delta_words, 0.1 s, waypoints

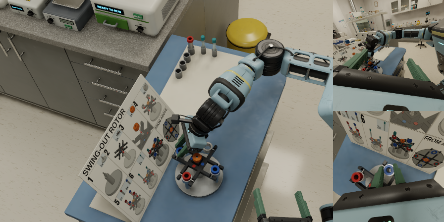R -96 1269 755, -53 84 -9, -18 -1 98, 27. L 172 1070 482, -10 7 99, 92 37 7, 110. Base. Camera 2296, -9 81 58, 99 11 0

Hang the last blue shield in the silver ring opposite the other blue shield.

R open 11 B500500500
